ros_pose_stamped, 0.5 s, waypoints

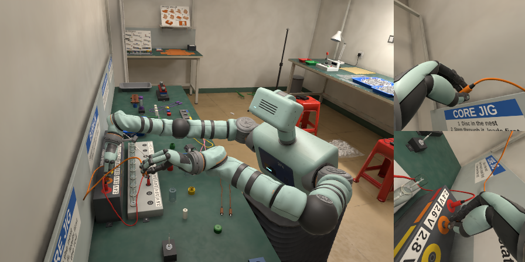R 783 -246 146, 30 2 -95, 41 90 15, 2, tips 16 29 104, 19 40 105, 8 46 105. L 741 68 352, 90 -23 -38, -44 -33 -83, 7, tips 11 -28 104, 19 -47 105, 5 -49 105. Base. Camera 923 608 747, -46 -76 -45, -87 50 5
right_pose: {position: {x: 0.7832, y: -0.2459, z: 0.1457}, orientation: {x: 0.217, y: 0.964, z: 0.043, w: 0.145}}
right_gripper: {position: 0.0016}
right_thumb: {thumb_x: 0.0155, thumb_y: 0.0289, thumb_z: 0.1042}
right_index: {index_x: 0.0192, index_y: 0.0398, index_z: 0.1047}
right_middle: {middle_x: 0.0076, middle_y: 0.0463, middle_z: 0.1052}
left_pose: {position: {x: 0.7411, y: 0.0681, z: 0.3520}, orientation: {x: -0.641, y: 0.528, z: -0.505, w: 0.235}}
left_gripper: {position: 0.0071}
left_thumb: {thumb_x: 0.0108, thumb_y: -0.0285, thumb_z: 0.1043}
left_index: {index_x: 0.0192, index_y: -0.0473, index_z: 0.1048}
left_middle: {middle_x: 0.0047, middle_y: -0.0492, middle_z: 0.1051}
base: {forward: 0.0000, left: 0.0000, turn_left: 0.000}

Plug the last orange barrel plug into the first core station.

right_pose: {position: {x: 0.7838, y: -0.2461, z: 0.1448}, orientation: {x: 0.217, y: 0.964, z: 0.043, w: 0.145}}
right_gripper: {position: 0.0065}
right_thumb: {thumb_x: 0.0135, thumb_y: 0.0267, thumb_z: 0.1043}
right_index: {index_x: 0.0195, index_y: 0.0423, index_z: 0.1059}
right_middle: {middle_x: 0.0082, middle_y: 0.0496, middle_z: 0.1050}
left_pose: {position: {x: 0.7416, y: 0.0680, z: 0.3518}, orientation: {x: -0.641, y: 0.528, z: -0.505, w: 0.235}}
left_gripper: {position: 0.0000}
left_thumb: {thumb_x: 0.0148, thumb_y: -0.0435, thumb_z: 0.0993}
left_index: {index_x: 0.0186, index_y: -0.0396, index_z: 0.1021}
left_middle: {middle_x: 0.0045, middle_y: -0.0428, middle_z: 0.1025}
base: {forward: 0.0000, left: 0.0001, turn_left: 0.000}
